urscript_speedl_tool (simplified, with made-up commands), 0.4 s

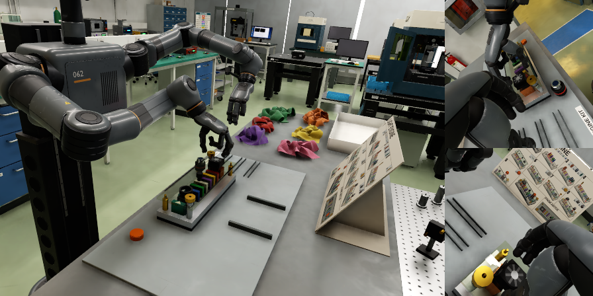R 5 414 923, 1 100 2, 98 -1 -18, 49, tips 17 14 123, 27 80 125, 6 80 125, -13 40 65. L 73 356 1092, 0 100 0, 29 0 96, 38, tips 17 -19 123, 26 -74 124, 6 -74 125, -13 -40 67. Base. Camera 545, 3 40 92, 100 -7 0

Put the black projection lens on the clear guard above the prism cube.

right: speedl(in_tool([0.029, -0.025, -0.003, 0.01, -0.02, -0.72]), a=5)
right: rq_move(123)
right: set_thumb([0.000, 0.000, 0.000])
right: set_index([0.000, 0.000, 0.000])
right: set_middle([0.000, 0.000, 0.000])
right: set_ring([0.001, 0.000, 0.004])
left: speedl(in_tool([0.000, 0.000, 0.000, 0.00, 0.00, 0.00]), a=5)
left: rq_move(155)
left: set_thumb([0.000, 0.000, 0.000])
left: set_index([0.000, 0.000, 0.000])
left: set_middle([0.000, 0.000, 0.000])
left: set_ring([0.000, 0.000, 0.000])
set_base([0.000, 0.000, 0.000])
